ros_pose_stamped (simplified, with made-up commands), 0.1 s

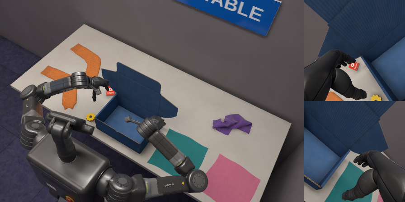R 398 -151 1009, 0 0 -100, 99 12 0, 87, tips 15 -4 125, 21 97 126, 4 99 125, -12 99 122, -28 101 104. L 450 203 1007, 0 0 -100, -99 12 0, 84, tips 15 2 124, 21 -95 127, 4 -98 125, -12 -98 122, -27 -95 107. Base. Camera -282 -496 2297, 52 28 -81, 52 -86 4
right_pose: {position: {x: 0.3976, y: -0.1511, z: 1.0087}, orientation: {x: 0.665, y: 0.747, z: 0.000, w: 0.000}}
right_gripper: {position: 0.0865}
right_thumb: {thumb_x: 0.0151, thumb_y: -0.0037, thumb_z: 0.1247}
right_index: {index_x: 0.0210, index_y: 0.0965, index_z: 0.1257}
right_middle: {middle_x: 0.0040, middle_y: 0.0991, middle_z: 0.1253}
right_ring: {ring_x: -0.0124, ring_y: 0.0986, ring_z: 0.1216}
right_little: {little_x: -0.0278, little_y: 0.1009, little_z: 0.1042}
left_pose: {position: {x: 0.4498, y: 0.2025, z: 1.0070}, orientation: {x: 0.664, y: -0.747, z: -0.001, w: 0.001}}
left_gripper: {position: 0.0839}
left_thumb: {thumb_x: 0.0152, thumb_y: 0.0024, thumb_z: 0.1245}
left_index: {index_x: 0.0207, index_y: -0.0947, index_z: 0.1273}
left_middle: {middle_x: 0.0041, middle_y: -0.0984, middle_z: 0.1249}
left_ring: {ring_x: -0.0123, ring_y: -0.0980, ring_z: 0.1215}
left_little: {little_x: -0.0267, little_y: -0.0948, little_z: 0.1070}
base: {forward: 0.0000, left: 0.0000, turn_left: 0.000}

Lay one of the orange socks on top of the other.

right_pose: {position: {x: 0.3922, y: -0.1392, z: 1.0218}, orientation: {x: 0.635, y: 0.772, z: -0.001, w: 0.000}}
right_gripper: {position: 0.0801}
right_thumb: {thumb_x: 0.0151, thumb_y: 0.0003, thumb_z: 0.1247}
right_index: {index_x: 0.0210, index_y: 0.0935, index_z: 0.1257}
right_middle: {middle_x: 0.0040, middle_y: 0.0941, middle_z: 0.1253}
right_ring: {ring_x: -0.0124, ring_y: 0.0945, ring_z: 0.1216}
right_little: {little_x: -0.0282, little_y: 0.0985, little_z: 0.1054}
left_pose: {position: {x: 0.4502, y: 0.2130, z: 1.0160}, orientation: {x: 0.641, y: -0.767, z: -0.002, w: 0.001}}
left_gripper: {position: 0.0754}
left_thumb: {thumb_x: 0.0152, thumb_y: -0.0086, thumb_z: 0.1255}
left_index: {index_x: 0.0207, index_y: -0.0967, index_z: 0.1263}
left_middle: {middle_x: 0.0041, middle_y: -0.0934, middle_z: 0.1249}
left_ring: {ring_x: -0.0123, ring_y: -0.0950, ring_z: 0.1215}
left_little: {little_x: -0.0280, little_y: -0.0964, little_z: 0.1063}
